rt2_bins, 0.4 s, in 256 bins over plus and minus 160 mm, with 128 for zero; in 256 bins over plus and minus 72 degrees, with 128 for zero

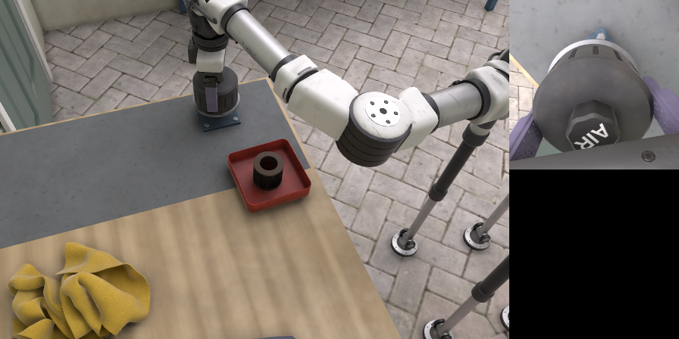R 794 -165 880, 0 0 -100, 19 98 0, 91. Camera 835 560 1575, -11 -59 -80, -99 15 3

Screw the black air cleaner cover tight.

0 128 128 128 129 128 128 1
